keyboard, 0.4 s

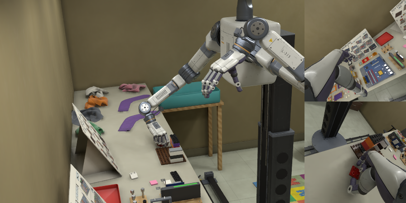R -16 949 1918, 0 100 1, 63 0 -78, 25, tips 16 19 106, 16 75 107, 7 44 74, -10 40 66, -21 39 60. L 203 411 1206, 0 100 0, 99 0 17, 96, tips 15 12 123, 21 -106 124, 4 -106 125, -13 -107 122, -28 -104 102. Base. Camera 948, -2 34 94, 100 7 0

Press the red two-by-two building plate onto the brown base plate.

R> x7 thumb 1 5 0 index 1 -5 0
